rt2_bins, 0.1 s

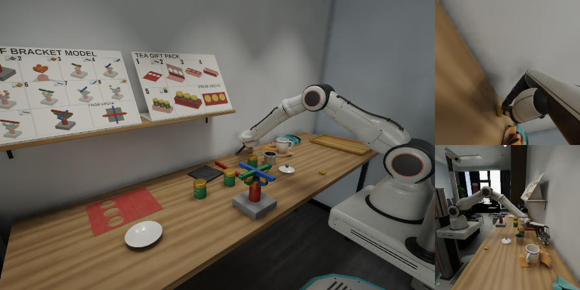R 885 -83 33, 20 -67 -71, 93 -10 35, 0, tips 20 59 176, 23 74 178, 9 64 89, -15 61 80, -31 59 72. Base. Camera -115 841 536, 79 -52 -34, -55 -83 -1

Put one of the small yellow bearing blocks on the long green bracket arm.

0 126 132 128 128 128 128 255 128 128 128 128 128 128 128 128 128 128 128 128 128 128 128 128 128 128
